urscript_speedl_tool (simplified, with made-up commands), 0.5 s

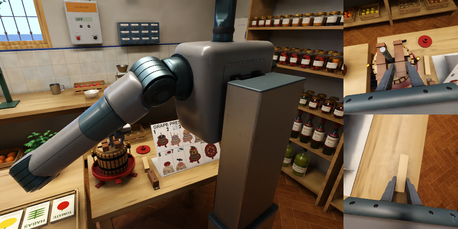R 107 743 1305, -32 93 -16, -46 0 89, 29. L -295 546 868, -21 85 48, 91 0 41, 40. Base. Camera 1528, 0 40 91, 100 1 0

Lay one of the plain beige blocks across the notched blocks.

right: speedl(in_tool([0.144, -0.028, -0.094, 0.01, 0.00, 0.01]), a=5)
right: rq_move(217)
left: speedl(in_tool([-0.008, -0.096, -0.106, -0.05, -0.10, 0.10]), a=5)
left: rq_move(176)
set_base([0.000, 0.000, 0.000])
